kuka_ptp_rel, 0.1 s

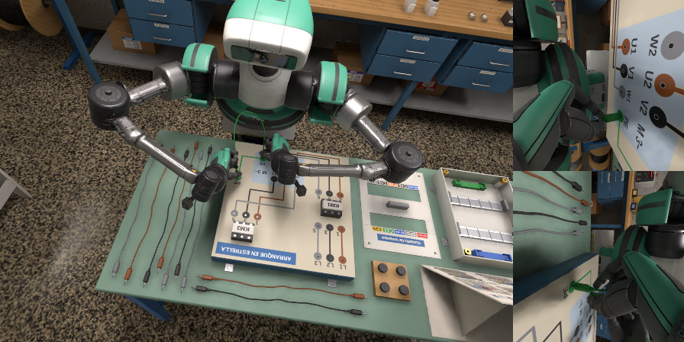R joints 118 39 -108 107 -26 95 15, 308 -46 95, -38 61 -70, -85 -53 0, 4, tips 15 32 124, 16 59 125, 6 43 74, -10 40 66, -21 39 59. L joints 95 47 -85 127 -36 87 37, 218 34 84, -34 -63 -70, 89 -46 -2, 0, tips 10 -41 124, 16 -55 126, 6 -45 63, -10 -42 56, -22 -42 51. Torso joints 184. Base. Camera 817 21 875, -55 0 -83, -12 99 7

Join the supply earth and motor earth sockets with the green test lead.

R: GRIP(0.0)
R: SET_thumb({thumb_x -0.9, thumb_y 2.6, thumb_z 0.0})
R: SET_index({index_x -0.2, index_y -2.1, index_z 0.3})
